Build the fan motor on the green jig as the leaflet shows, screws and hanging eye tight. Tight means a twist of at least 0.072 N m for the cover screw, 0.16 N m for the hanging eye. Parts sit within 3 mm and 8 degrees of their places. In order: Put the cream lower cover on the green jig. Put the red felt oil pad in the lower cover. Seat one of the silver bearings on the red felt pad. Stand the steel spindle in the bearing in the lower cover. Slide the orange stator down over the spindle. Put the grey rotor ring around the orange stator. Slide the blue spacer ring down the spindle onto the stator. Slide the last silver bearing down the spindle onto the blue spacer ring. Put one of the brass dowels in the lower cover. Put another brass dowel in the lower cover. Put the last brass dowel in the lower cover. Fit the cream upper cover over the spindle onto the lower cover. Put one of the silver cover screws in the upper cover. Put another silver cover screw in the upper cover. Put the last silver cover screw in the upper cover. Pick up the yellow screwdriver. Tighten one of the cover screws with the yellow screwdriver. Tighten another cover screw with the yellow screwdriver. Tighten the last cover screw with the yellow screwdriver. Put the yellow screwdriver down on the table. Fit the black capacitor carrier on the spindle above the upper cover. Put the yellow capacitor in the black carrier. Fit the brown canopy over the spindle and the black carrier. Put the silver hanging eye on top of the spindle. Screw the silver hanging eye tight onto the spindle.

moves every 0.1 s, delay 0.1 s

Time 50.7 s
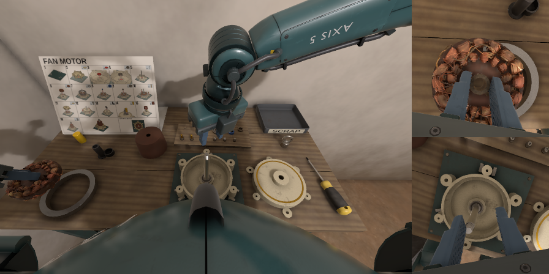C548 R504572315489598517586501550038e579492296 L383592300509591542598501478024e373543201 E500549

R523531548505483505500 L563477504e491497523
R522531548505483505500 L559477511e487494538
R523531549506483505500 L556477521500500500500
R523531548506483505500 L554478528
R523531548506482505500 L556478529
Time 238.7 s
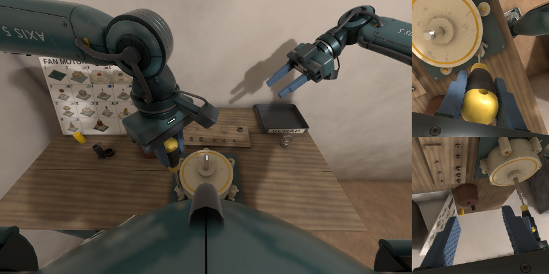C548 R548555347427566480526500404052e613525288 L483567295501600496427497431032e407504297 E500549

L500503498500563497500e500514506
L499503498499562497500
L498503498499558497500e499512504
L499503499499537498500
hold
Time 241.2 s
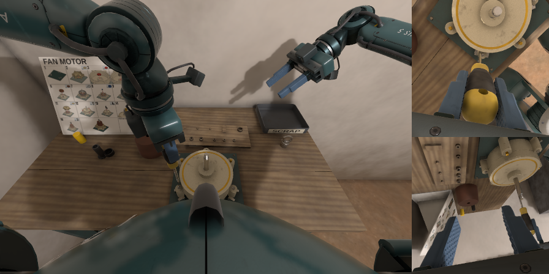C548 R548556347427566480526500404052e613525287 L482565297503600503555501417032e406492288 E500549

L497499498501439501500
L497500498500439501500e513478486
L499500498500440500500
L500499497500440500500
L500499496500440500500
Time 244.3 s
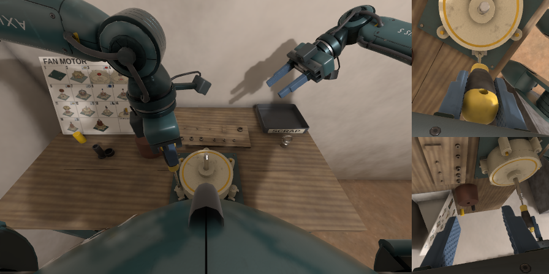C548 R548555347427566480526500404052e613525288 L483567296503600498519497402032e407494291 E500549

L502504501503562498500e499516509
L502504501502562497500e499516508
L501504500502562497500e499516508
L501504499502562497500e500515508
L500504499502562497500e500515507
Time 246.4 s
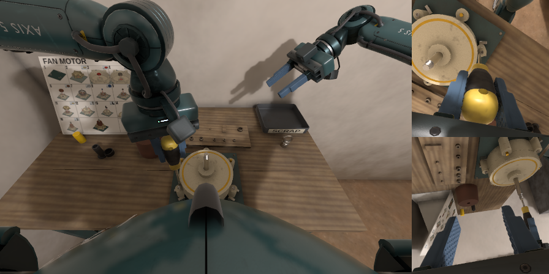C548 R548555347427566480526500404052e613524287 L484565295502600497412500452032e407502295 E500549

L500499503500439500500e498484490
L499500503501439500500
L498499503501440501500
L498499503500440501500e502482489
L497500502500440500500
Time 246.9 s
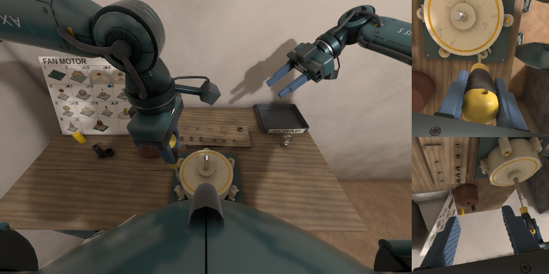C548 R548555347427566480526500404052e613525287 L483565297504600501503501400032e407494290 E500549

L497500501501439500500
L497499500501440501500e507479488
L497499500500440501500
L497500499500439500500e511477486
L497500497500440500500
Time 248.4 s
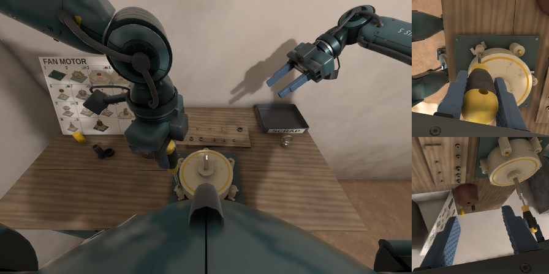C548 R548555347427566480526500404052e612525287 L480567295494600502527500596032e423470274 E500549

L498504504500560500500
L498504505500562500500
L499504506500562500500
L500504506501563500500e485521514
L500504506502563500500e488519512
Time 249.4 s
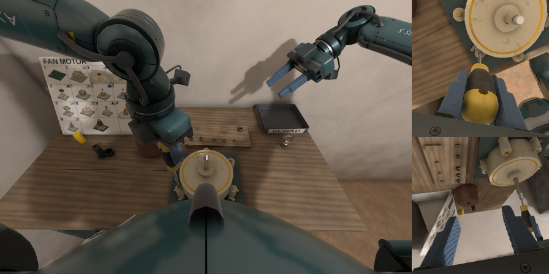C548 R548555347427566480526500404052e613525288 L482567296503600500560498420032e407493290 E500549

L503504502503563498500e497518510
L503504502503562498500e498518510
L502504501503563497500e498518509
L502504500502563497500e499517509
L501505500502562497500e499516508
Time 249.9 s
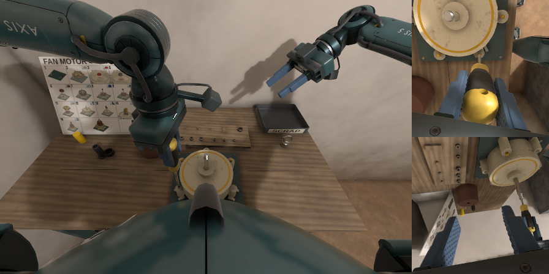C548 R548555347427566480526500404052e613525288 L483567295502600496454497411032e407501295 E500549

L501505499501563497500e500516508
L500505499501563497500e499516507
L499505499500563497500e499516507
L498505499500562497500e499516506
L497505499499559497500e499515505
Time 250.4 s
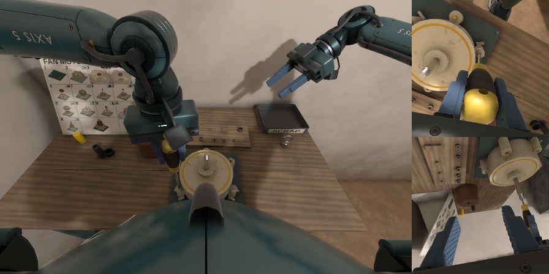C548 R548555347427566480526500404052e613525287 L483567294498600495400498492032e408506298 E500549

L498505499499538498500
hold
L500505500500503499500
hold
L500504500
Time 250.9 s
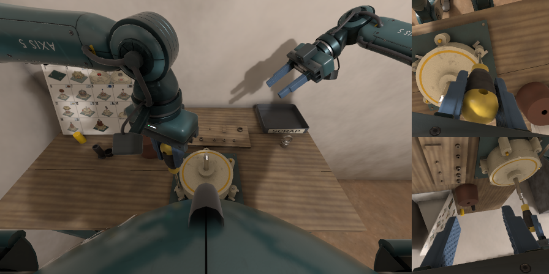C548 R548556347427566480526500404052e613525288 L482567294496600497411498546032e408509299 E500549

L501499500499496499500
L501493501500488499500
L502492501500469499500
L503495502501450500500e497489494
L503499503501442501500e498486493
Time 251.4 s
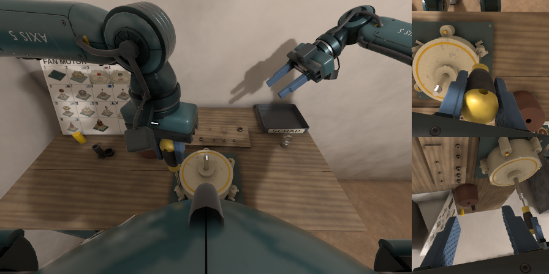C548 R548555347427566480526500404052e613525287 L483565294499600496400499504032e407507298 E500549

L502500504501440500500
L501500504501440500500e497486491
L501500504500439500500e498484491
L500499504500440500500e498484490
L499500503501440500500e499484490
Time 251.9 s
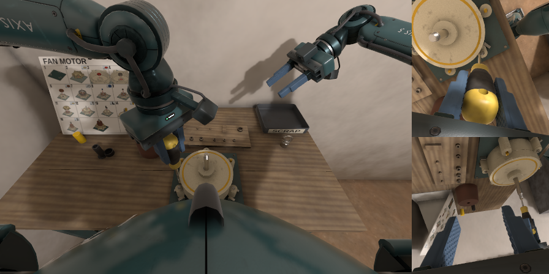C548 R548555347427566480526500404052e613525287 L484565296504600497441500419032e406501294 E500549

L498500503501439501500
L498499502500440501500
L497499502500440500500e503481487
L497500501501439500500
L497500500501439501500
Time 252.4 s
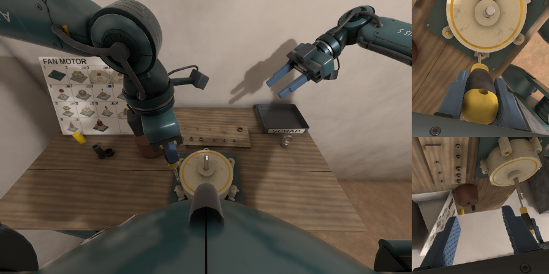C548 R548556347427566480526500404052e613525287 L482565297504600503555501417032e407489287 E500549

L496500499500440501500
L496499499500440501500e511478486
L497499498500440500500e514476484
L498499497501440500500
L499500497500439501500
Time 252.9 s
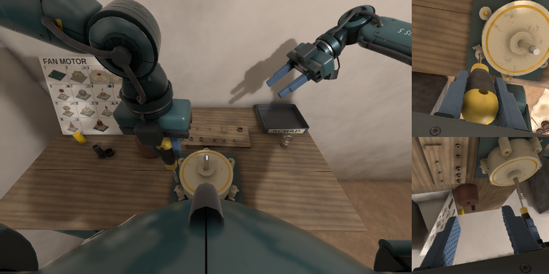C548 R548555347427566480526500404052e613525287 L480565296499600506599500511032e413478280 E500549

L499500497500440501500
L500499497500440500500e514486489
L501499496500440500500
L501501496500444500500e516487489
L501506497500464501500e514493494
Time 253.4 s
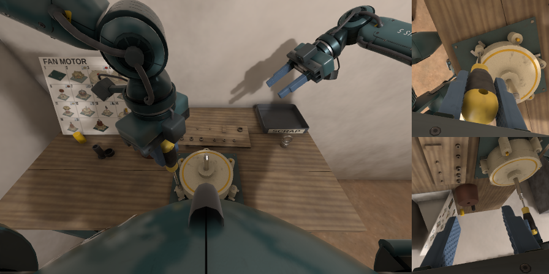C548 R548556347427566480526500404052e613525287 L480565295495600502537500593032e422470273 E500549

L500511499500490500500e507500503
L499509502500522500500
L498504503500548500500
L498504504500560500500
L498504505500562500500
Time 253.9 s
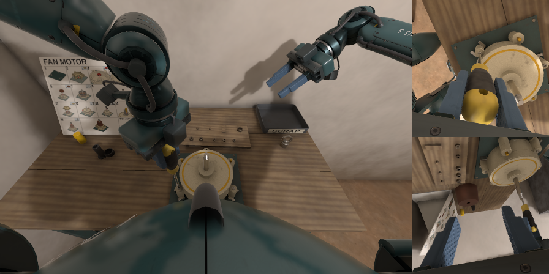C548 R548556347427566480526500404052e613525287 L480568295496600504573500568032e418475279 E500549

L499504506500562500500
L500504506501563500500e486521514
L500504506502563500500e489520512
L501504505502563500500e490520512
L502504505503563500500e491520513
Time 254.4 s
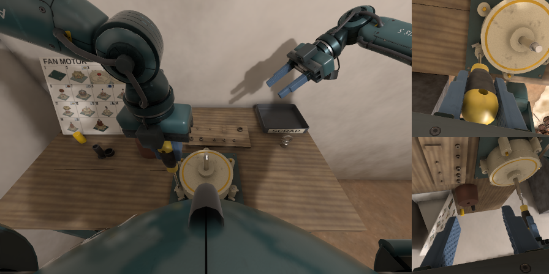C548 R548555347427566480526500404052e613525288 L481567296502600502593499464032e409486286 E500549

L502504504503563499500e493519512
L502504504503563499500e494519511
L503504503503563499500e495519511
L503505503503563498500e497519510
L503505502503562498500e497517509
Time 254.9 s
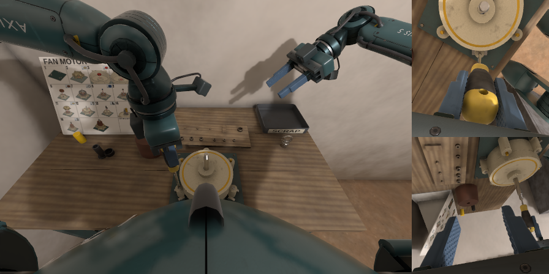C548 R548555347427566480526500404052e613525288 L483567296503600499519498402032e407495291 E500549

L502505501502562497500e498517509
L502505500502563497500e498517509
L501505500502563497500e499517508
L501505499501562497500e499517508
L500505499501563497500e499516507
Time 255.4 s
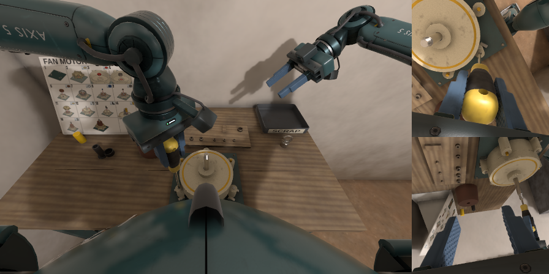C548 R548555347427566480526500404052e613525288 L483567295500600495420497440032e407502296 E500549

L499505499500563497500e499516507
L498505499500563497500e499516506
L497505499499559497500e499515505
L498505499499538498500
L499505500500515499500
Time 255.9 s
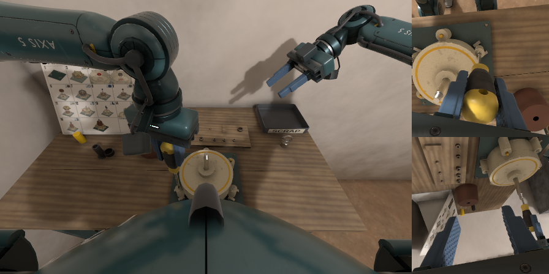C548 R548555347427566480526500404052e613525287 L482567294497600496410499544032e408509299 E500549

L500505500
hold
L500504500
L500498500499495499500
L501493500500487499500
L502492501500469500500
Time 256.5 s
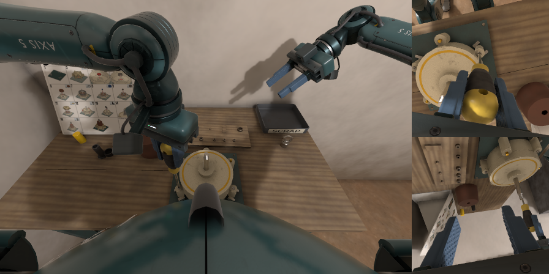C548 R548555347427566480526500404052e613525287 L482567293497600496410499543032e408509299 E500549

L503496502501451500500e498487494
L503499503501441500500e497486492
L502500504501440500500
L501500504500440500500e497486491
L501499504500440500500
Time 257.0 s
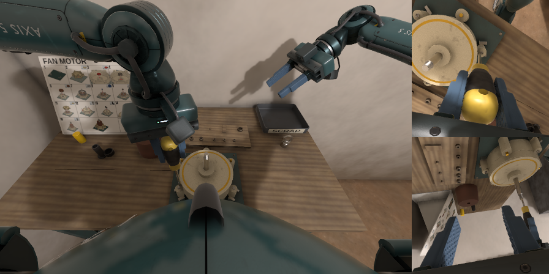C548 R548555347427566480526500404052e613524287 L484565295502600496412500452032e406502295 E500549

L500499504501439501500
L499500503501440501500
L498500503501439500500e501482489
L497500503500440500500
L497499502500440500500
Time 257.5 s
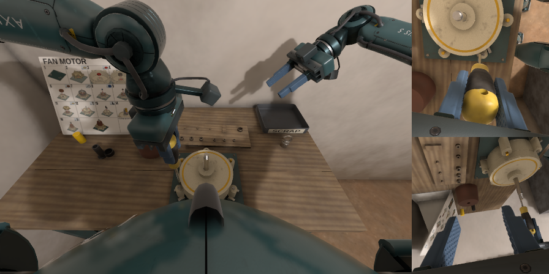C548 R548556347427566480526500404052e613525287 L483565297505600501503501400032e406494290 E500549

L497500501500440501500e506480487
L497499500501439501500
L497499499501439501500
L497499499500440501500e511479487
L497500498500440500500
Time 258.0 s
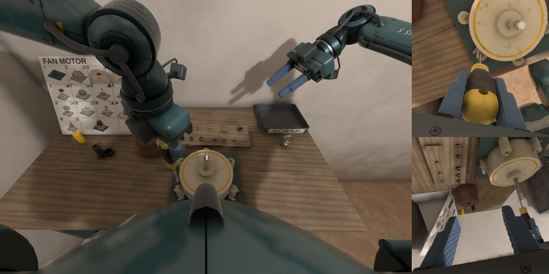C548 R548555347427566480526500404052e613525287 L481565297501600505591501458032e410483283 E500549

L498500497501440500500
L498500496500440501500e517477485
L499499497500440501500e520477484
L500499497500440500500e514486489
L501500496500439500500
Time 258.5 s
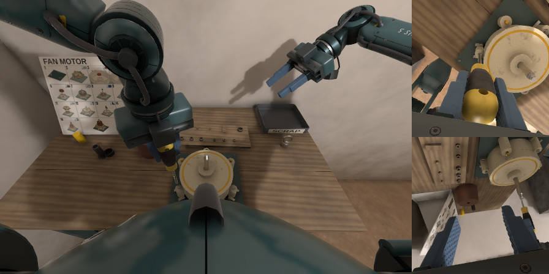C548 R548555347427566480526500404052e613525287 L480565296496600505579500561032e418473276 E500549

L501501496500443500500e516488490
L501506498500464500500
L500511499500491500500
L499509501500523500500
L499503503500548500500
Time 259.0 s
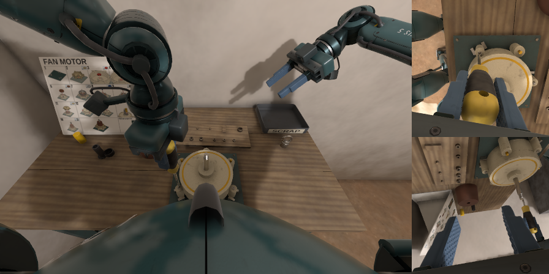C548 R548556347427566480526500404052e613525287 L480568294495600502527500596032e424470274 E500549

L498504505500560500500
L498504505500562500500
L500502504500562500500
L500501504500562500500e484521513
L501501504500563500500e487520512
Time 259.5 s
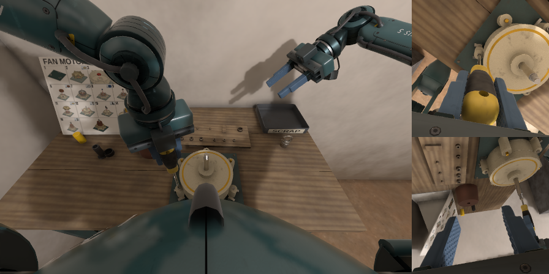C548 R548556347427566480526500404052e613525287 L480568296499600505595500530032e414480282 E500549

L501501504501563500500e489520512
L501501504502562501500e491519512
L502501504502561501500e493519512
L502501503502562500500e495518511
L502501503503562500500
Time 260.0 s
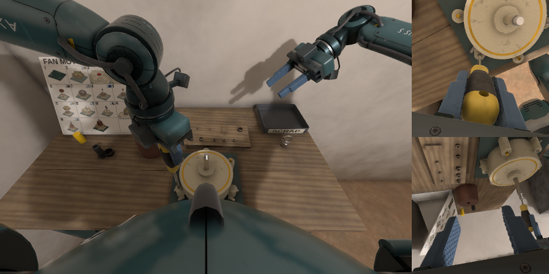C548 R548555347427566480526500404052e613525287 L482568296504600501560498420032e407493290 E500549

L502501502503563499500
L502501501503562499500e499515509
L501501501503562499500
L501502501503563498500e501513507
L500502500503563498500
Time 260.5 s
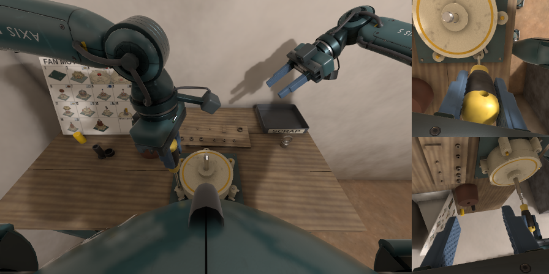C548 R548556347427566480526500404052e613525288 L483568295503600495454497411032e407502295 E500549

L500502500503562498500
L500502500502562497500e501512506
L499502500501563497500
L498502500501563497500
L498502500501559497500e500514505
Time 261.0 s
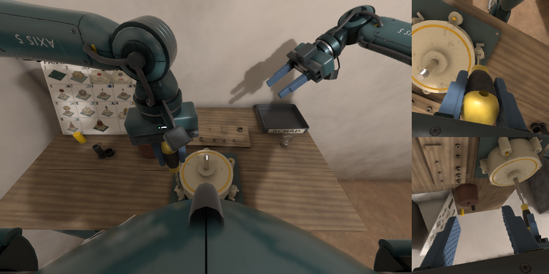C548 R548555347427566480526500404052e613525287 L483568294498600494400498503032e408509299 E500549

L499502501501537498500
L500502501501515498500
L501502501
hold
L501501501501499499500
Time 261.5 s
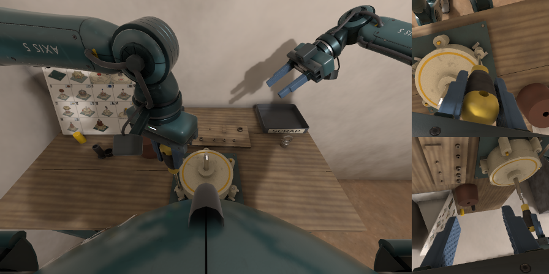C548 R548555347427566480526500404052e613525287 L482568293496600496411499546032e408510300 E500549

L502495501501495499500
L502489501501487499500
L503489502501468499500e497488494
L503495502501450500500e497486493
L502499503501442500500e497486492
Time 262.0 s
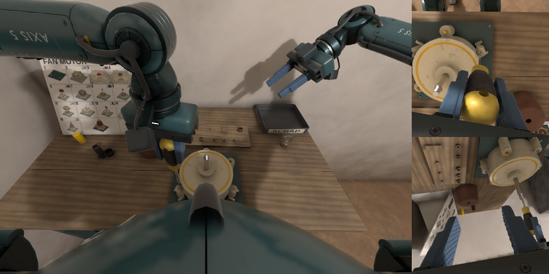C548 R548555347427566480526500404052e613525287 L483565294499600496401499515032e408508298 E500549

L502500503501440500500
L501500504500439500500
L501500504500439500500e499485491
L500499504501440501500e499482489
L499499503501440501500e500482489
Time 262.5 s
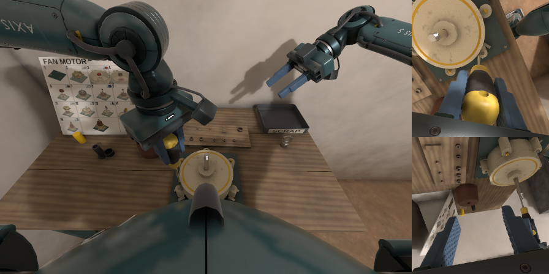C548 R548556347427566480526500404052e613525287 L484565296504600498441500419032e406501294 E500549

L498500503500440500500
L498500503501439500500
L497500502501440501500e504480488
L497499501500439501500
L497499500500439500500
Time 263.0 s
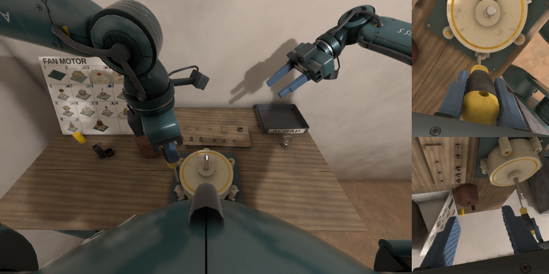C548 R548555347427566480526500404052e613525287 L482565297504600503545501411032e407491288 E500549

L496500499500440500500e509479486
L497500499501440501500
L497499498500439501500
L498499497500439500500
L498499497500440500500e517477483
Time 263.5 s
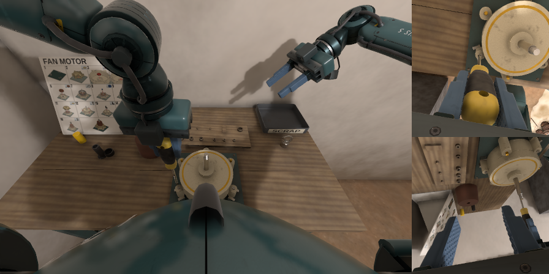C548 R548555347427566480526500404052e613525287 L480565296499600505599500511032e413479280 E500549

L499499496500439501500
L500499496500440501500e515487490
L501500496500440501500e513490492
L501500497500443500500
L501499498500464500500
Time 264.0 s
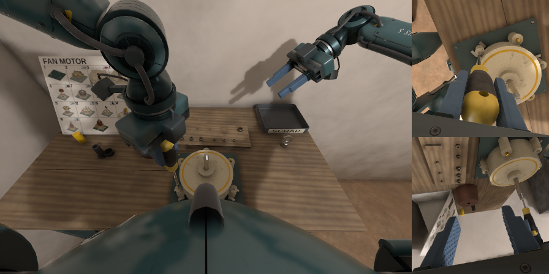C548 R548555347427566480526500404052e613525287 L480565295495600502536500593032e422470273 E500549

hold
L500500500500498500500
hold
hold
L499502500
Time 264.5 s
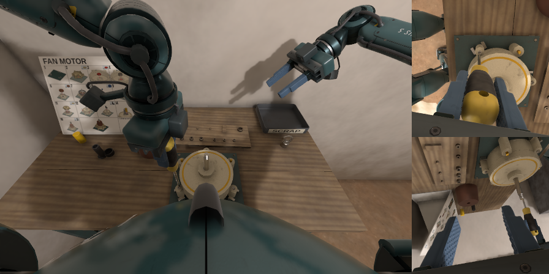C548 R548555347427566480526500404052e613525287 L480565294494600502525500597032e423469272 E500549

L497504501
L497504501
L499503500
L500507500
L500512500500504500500
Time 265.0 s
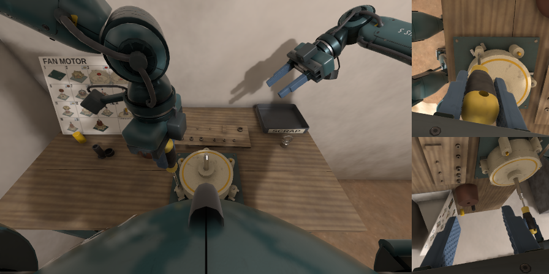C548 R548555347427566480526500404052e613525287 L479567295495600502525500597032e423469273 E500549

L499509502500525500500
L499506504500547500500
L499505506500559500500
L499505507500562500500
L500505507501562500500
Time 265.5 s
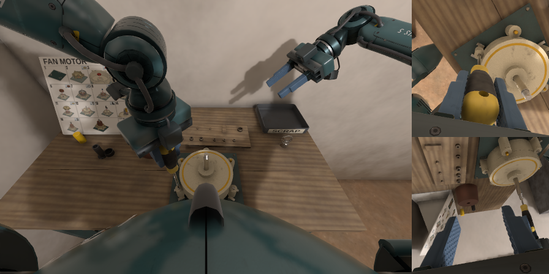C548 R548555347427566480526500404052e613525288 L480569296498600503586500551032e416478281 E500549

L502505507501562500500e488520515
L503505506502562500500e492518514
L503505505503563500500e492518513
L503505504503563499500e493519512
L504505503503562499500e494519512
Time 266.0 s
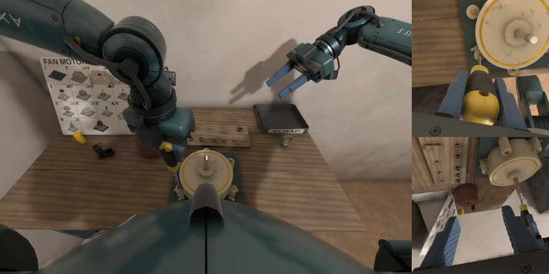C548 R548556347427566480526500404052e613525288 L482569297503600502583499444032e409489288 E500549

L504506502503562499500e496519512
L504506501503562499500e497518511
L503506500503562498500e497518510
L502506500503563498500e497518509
L501506499503562498500e498517509
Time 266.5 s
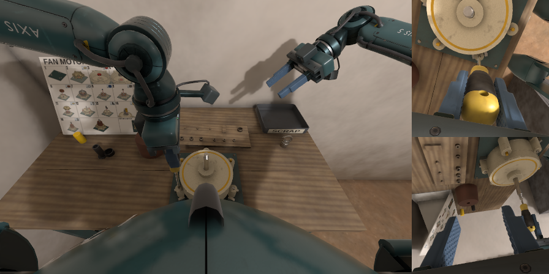C548 R548555347427566480526500404052e613525288 L484569296503600497485497401032e408498294 E500549

L500506499502562498500e498518509
L499506498502562497500e498516507
L498506498502562497500e498515506
L498506498501563497500e498517507
L497506499501563497500e499516506
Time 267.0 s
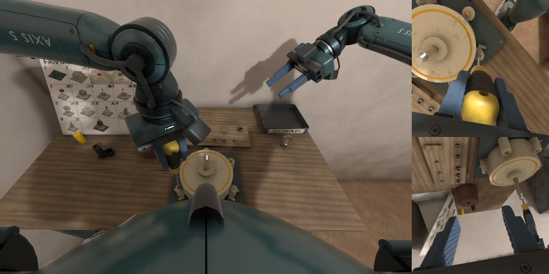C548 R548555347427566480526500404052e613525288 L484568293499600494405498470032e408505298 E500549

L496506500500562497500e498515505
L496506500500558497500e497514504
L497506500500537498500
L499506500501515498500
L500506501500503499500
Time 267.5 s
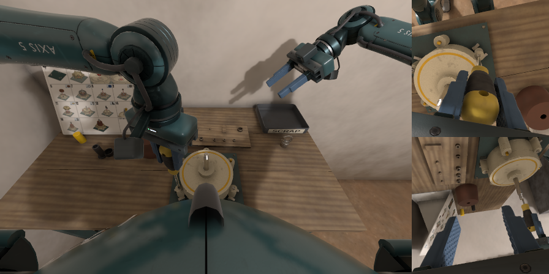C548 R548555347427566480526500404052e613525288 L482568293496600496411498545032e408509299 E500549

hold
hold
L501499500501495499500
L502493501501487499500
L504492502501468499500
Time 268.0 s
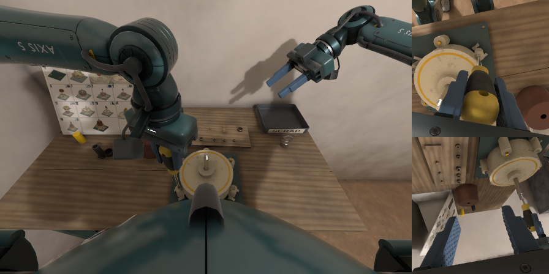C548 R548555347427566480526500404052e613525287 L482567293497600496408499538032e408508299 E500549

L505495502501450500500e499487494
L504499502501442500500e500485493
L504500504501440500500e499485493
L503500504500440500500e499486493
L503500505500439500500e500485492
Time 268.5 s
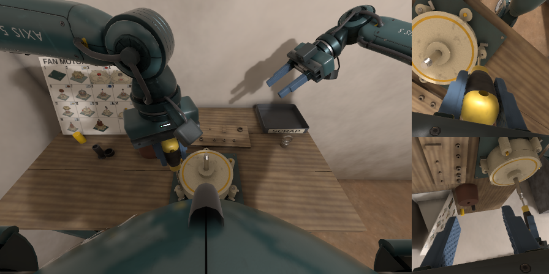C548 R548555347427566480526500404052e613525287 L484567294502600496412500452032e407503296 E500549

L501500505501439500500e500485491
L500499505501440501500e501484491
L499499505501440501500e502483490
L498500505501439500500e503482489
L497500504500440500500e503482488
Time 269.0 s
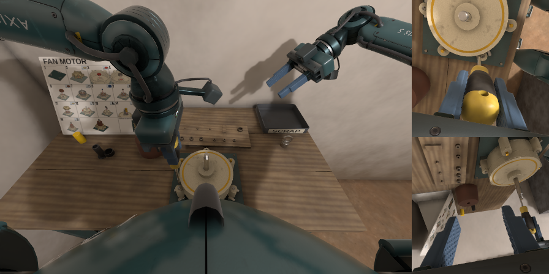C548 R548555347427566480526500404052e613525287 L484566297504600501504501400032e408495291 E500549

L496499503500440500500
L495499502500440501500
L495500501501440501500
L495500500501440501500e511478486
L495499498500439500500e512477484
